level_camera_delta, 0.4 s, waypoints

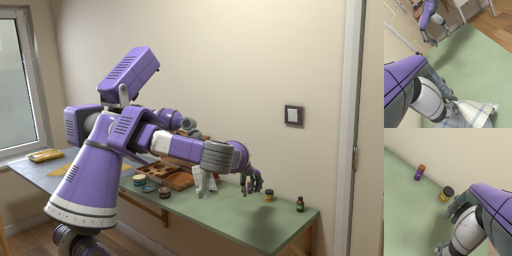R 206 613 1276, 0 100 1, 70 0 72, 45, tips 15 17 124, 21 77 125, 4 76 125, -12 76 121. L 26 573 1498, 1 100 0, -72 1 70, 0, tips 15 -34 125, 22 -49 125, 3 -47 126, -13 -47 122. Base. Camera 730, -2 24 97, 100 6 0

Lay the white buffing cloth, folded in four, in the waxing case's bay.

R500500499500500500499t500500500i500499500m500500500r500499500 L500500499500500500500t501487496i498506498m501504498r500500500 B506537500
